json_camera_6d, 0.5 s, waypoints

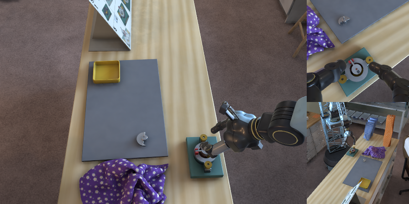R 181 111 934, -50 22 84, 57 -65 51, 46, tips 0 -36 176, 30 122 159, 0 33 178, -30 122 159. Camera 952, 2 -60 -80
{"arm": {"position": [0.181, 0.111, 0.934], "rotation": [-0.656, -0.729, -0.197, 0.569, -0.649, 0.505], "gripper": 0.046, "thumb": [0.000, -0.036, 0.176], "index": [0.030, 0.122, 0.159], "middle": [0.000, 0.033, 0.178], "ring": [-0.030, 0.122, 0.159]}}

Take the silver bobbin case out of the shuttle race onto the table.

{"arm": {"position": [0.181, 0.121, 0.947], "rotation": [-0.741, -0.671, 0.015, 0.585, -0.635, 0.505], "gripper": 0.037, "thumb": [0.000, -0.035, 0.176], "index": [0.030, 0.125, 0.157], "middle": [0.000, 0.031, 0.178], "ring": [-0.030, 0.125, 0.157]}}
